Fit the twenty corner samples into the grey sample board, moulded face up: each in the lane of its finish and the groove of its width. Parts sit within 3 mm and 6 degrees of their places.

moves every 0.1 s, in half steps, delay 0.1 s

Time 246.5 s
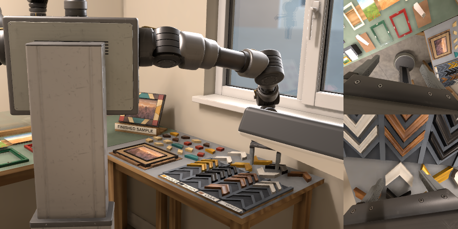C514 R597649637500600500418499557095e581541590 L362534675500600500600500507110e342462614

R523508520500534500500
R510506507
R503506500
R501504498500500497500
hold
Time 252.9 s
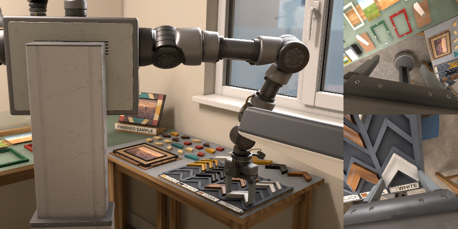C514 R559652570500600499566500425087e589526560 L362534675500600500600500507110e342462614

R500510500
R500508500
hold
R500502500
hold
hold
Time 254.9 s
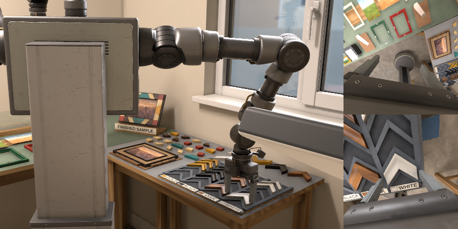C514 R559650571500600500567500425095e589525559 L362534675500600500600500507110e342462614

R520494593
R522498610500502500500
R523500618
R525500619
R522500620
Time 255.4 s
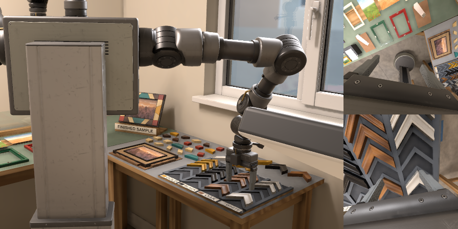C514 R564649593499600500566500425095e589529565 L362534675500600500600500507110e342462614

R523500621
R523498621e482528569
R525498619e477526576
R523498621e471528584
R523502615498502499500e466530584
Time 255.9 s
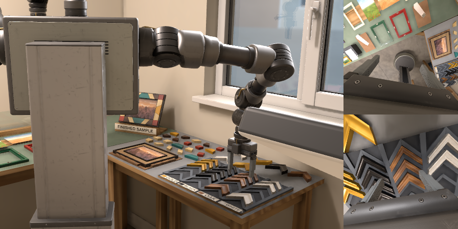C514 R569648623499600500566500425095e585536581 L362534675500600500600500507110e342461614

R522500613
R523500608
R517502586501500498500
R513506563
R507508533
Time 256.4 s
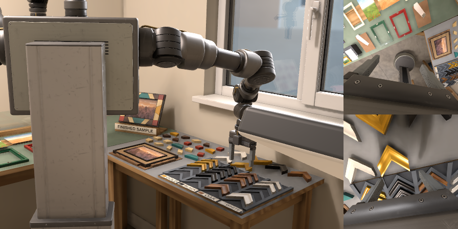C514 R574649649499600499565500424095e575543601 L362534675500600500600500507110e342462614

R505508514
R503506502
R500504500
hold
hold
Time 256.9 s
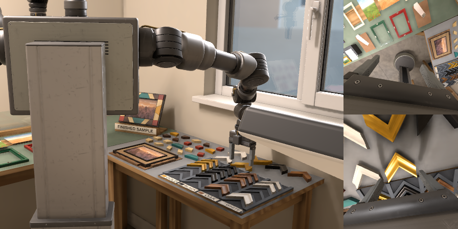C514 R575650654500600499565500424095e572545605 L362534675500600500600500507110e342462614

R500500500
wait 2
R500512500
R501526498500502500500
R500530497
R501522498
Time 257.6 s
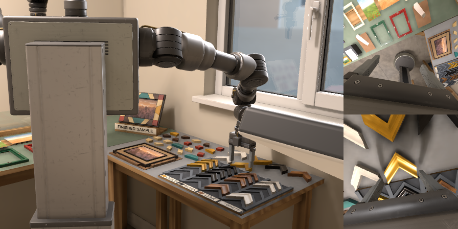C514 R575653654500600499565500424095e571546605 L362534675500600500600500507110e342462614

R500512500
hold
hold
hold
R500500500500500500460
R500500500500500500460
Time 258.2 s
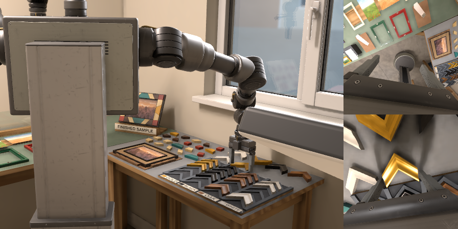C514 R575656654500600499564500424095e570548606 L362534675500600500600500507110e342462614

R500500500500500500460
hold
R500500500500500500490
R498500499500500500490
R498500499500500500490
hold
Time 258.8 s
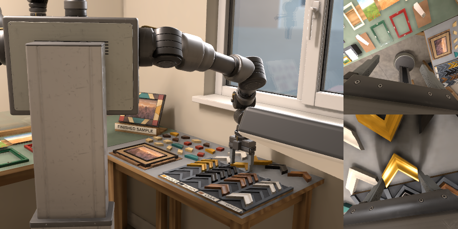C514 R576656654500600499564500424087e570548606 L362534675500600500600500507110e342462614

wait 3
R502488501
R502476501
R497466500
R488464499
R467468490
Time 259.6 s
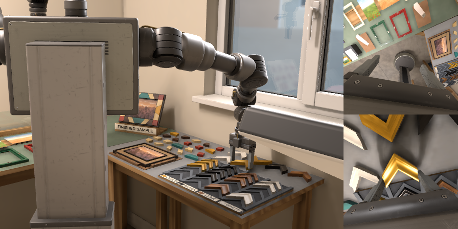C514 R575652654500600499564500424087e571546605 L362534675500600500600500507110e342462614

R442476481500498500500
R417486467
R401492462
R393498459e502498497
R392500460
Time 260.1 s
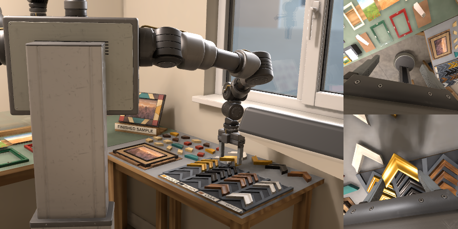C514 R560647648500600500565499424087e575543601 L362534675500600500600500507110e342462614

R389500461499498502500
R390500459
R390500459
R390500459
R390500459
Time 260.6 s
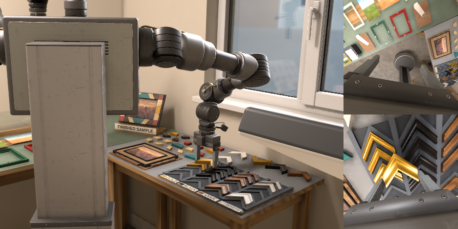C514 R534647638500600499566499424087e572546604 L362534675500600500600500507110e342462614

R396502461e458526546
R411504468499498502500e460522542
R429508474
R458510483
R479514491
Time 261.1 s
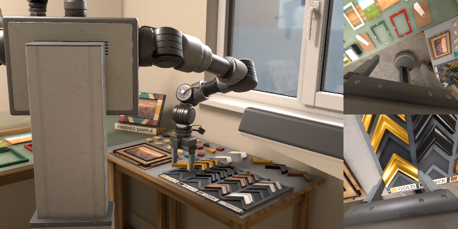C514 R510648630500600499566500425087e563552613 L362535675500600500600500507110e342462614

R494514498
R498514499
R500510500
R500508500
hold
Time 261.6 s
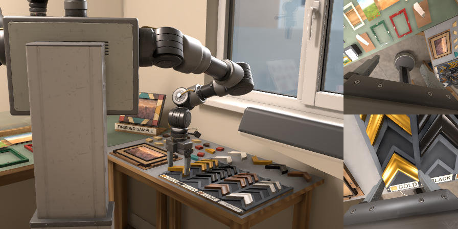C514 R508651628499600499566499425087e561555614 L362534675500600500600500507110e342462614

hold
hold
R500500500
R502504501
R502508501
R500510500
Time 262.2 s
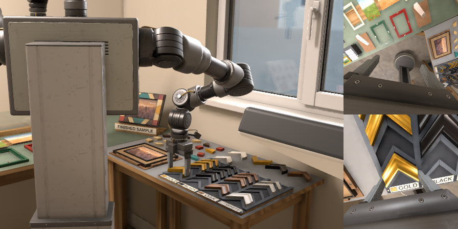C514 R508652629499600499566499425087e561555614 L362534675500600500600500507110e342462614

R500510500
R500508500
hold
hold
R498500499500500500510
R498500499500500500508
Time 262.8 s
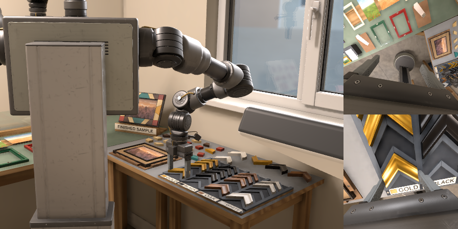C514 R508654629500600499566499425087e560557614 L362534675500600500600500507110e342462614

hold
hold
hold
hold
R500492500
R502482501
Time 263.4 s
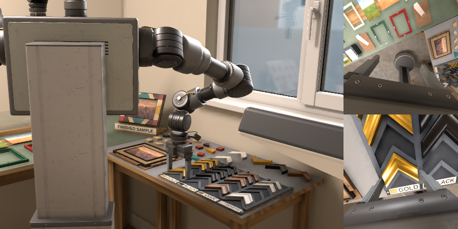C514 R508654629500600499566499425095e560557614 L362534675500600500600500507110e342462614

R505476504
R511476509
R526480525
R544486541
R565494557500498500500
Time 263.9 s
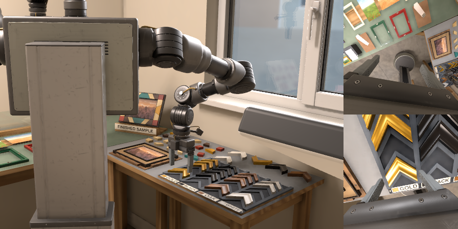C514 R511649632500600499566500425095e562553614 L362534675500600500600500507110e342462614

R576498568
R583500573
R583500573501498498500
R583500573
R581498575e495484514
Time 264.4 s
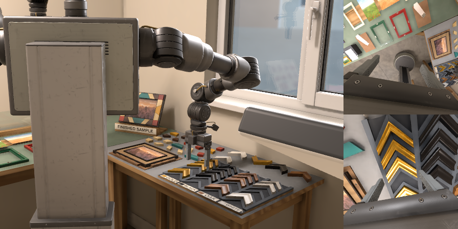C514 R530649649500600499567499426095e566549611 L362534675500600500600500507110e342462614

R583498573500498500500
R583498573
R581500572
R573502569501498498500
R560504553
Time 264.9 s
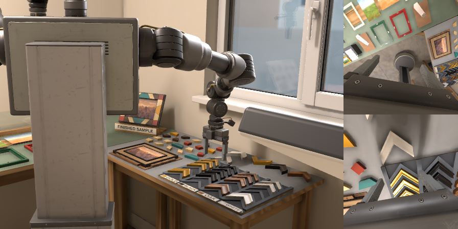C514 R550648667499600499568500427095e563547616 L362534675500600500600500507110e342462614

R544504538
R524506521
R510508510
hold
R500504500
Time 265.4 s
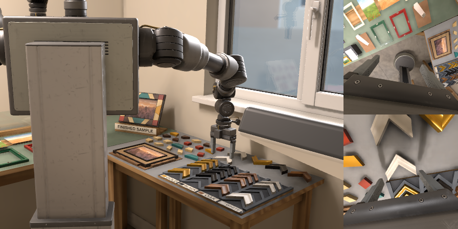C514 R558650674500600499569500427095e556548622 L362534675500600500600500507110e342462614

hold
hold
hold
R500514500
R501526498
R501532498
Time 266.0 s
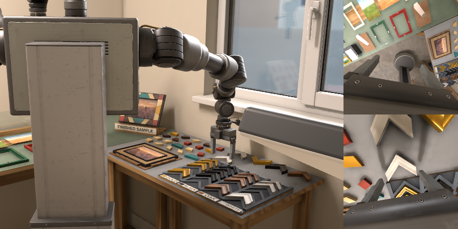C514 R558651674500600499569500427095e555549623 L362534675500600500600500507110e342462614

R501524498
hold
R500504500
hold
hold
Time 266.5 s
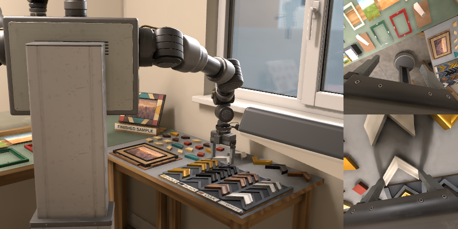C514 R558656674500600499569500427095e553552624 L362534675500600500600500507110e342462614

hold
R500500500500500500460
R500500500500500500460
R498500499500500500460
R498500499500500500490
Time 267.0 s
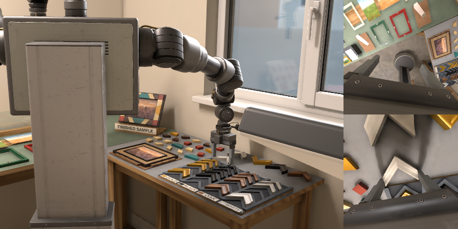C514 R558656674500600499569500427087e553553624 L362534675500600500600500507110e342462614

R500500500500500500490
R501500498500500500490
hold
hold
R500500500
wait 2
R502488501
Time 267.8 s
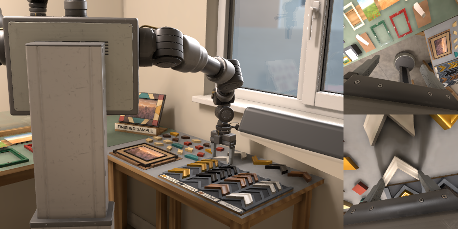C514 R558656674500600499569499427087e553553623 L362534675500600500600500507110e342462614

R502476497
R507464485
R510464467
R518468441
R520478415
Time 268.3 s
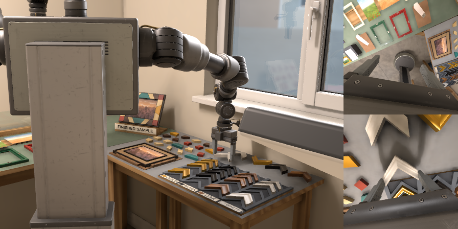C514 R559651671500600499569499427087e559548620 L362535675500600500600500507110e342462614

R523486394499502502500
R525492388
R525498385e560472412
R525500385500502500500
R523500387
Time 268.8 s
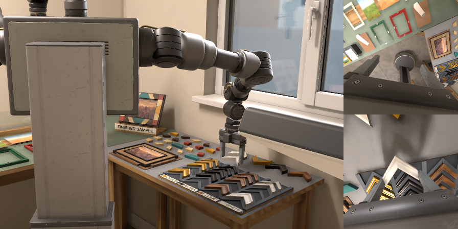C514 R565647647500600499568499427087e576542599 L362534675500600500600500507110e342462614

R525498385
R523498387
R525500385499502502500
R523500387
R523500387
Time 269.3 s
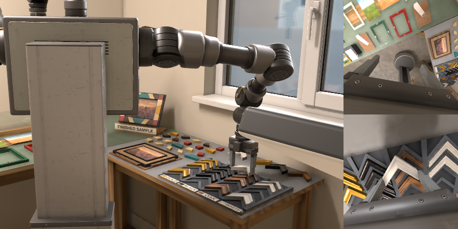C514 R571647619500600499567499426087e586535578 L362534675500600500600500507110e342462614

R524500390
R523500391500502500500
R520502407
R516506427
R508512456
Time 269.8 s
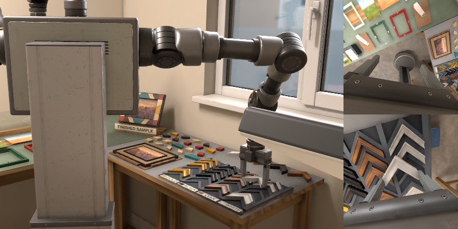C514 R577647593500600499566499425087e589526561 L362534675500600500600500507110e342462614

R504514478
R502514494
R501514498
R500512500
R500508500
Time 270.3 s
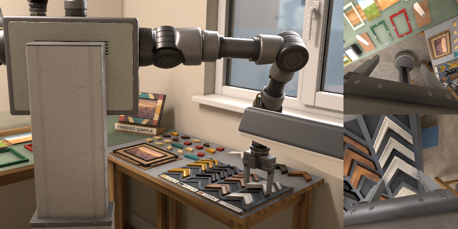C514 R578651587500600499566499425087e589525560 L362534675500600500600500507110e342462614

hold
hold
hold
R498502499
R498504499
R498508499
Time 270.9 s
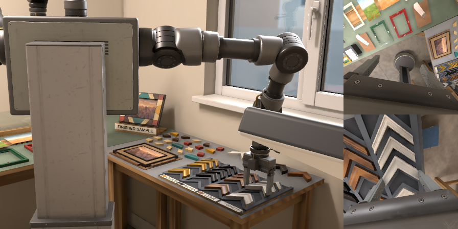C514 R578652587500600499566499425087e589526561 L362534675500600500600500507110e342462614

R500510500
R500510500
R500506500
hold
hold
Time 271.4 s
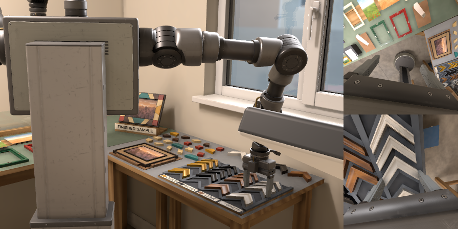C514 R578654587500600499566499425087e589528563 L362534675500600500600500507110e342462614

R498500499
hold
hold
R500500500500500500510
R500500500500500500508
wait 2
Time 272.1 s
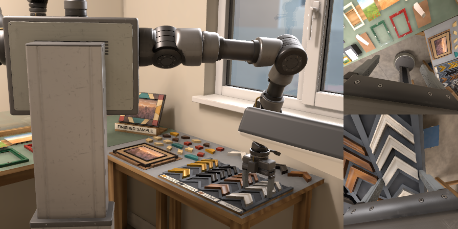C514 R578654586500600499566499425095e589528563 L362534675500600500600500507110e342462614

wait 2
R500490500
R500480500
R505472504
R513472510501500498500
R532478527506500495500
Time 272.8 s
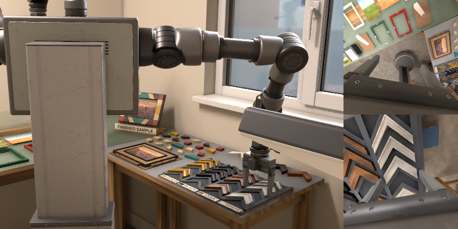C514 R578651587500600499566499425095e589526561 L362534675500600500600500507110e342462614

R551484542509498492500
R575490560513498487500
R587496571512496484500
R595500577513496483500
R596500578515496484500
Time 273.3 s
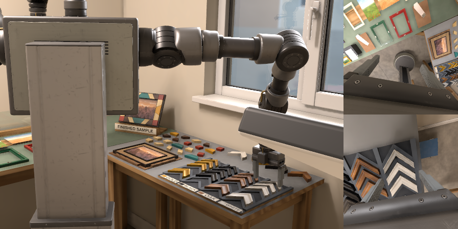C514 R592648598508599507567500426095e589525561 L362534675500600500600500507110e342462614

R595498577515498484500
R596498576515498484500
R591500575515496484500
R588500570515496484500
R573502559513498487500
